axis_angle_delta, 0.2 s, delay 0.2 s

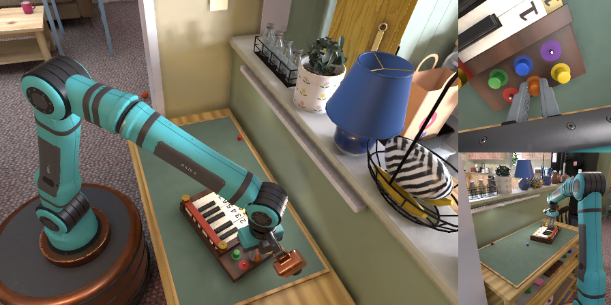R 777 -32 50, 0 0 -100, 77 64 0, 17. Camera 805 -502 863, -19 70 -68, 95 31 5

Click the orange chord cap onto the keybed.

position: 0.0 0.0 -2.4; rotation: 0.24 0.97 0.00 0.3; gripper: 0.0
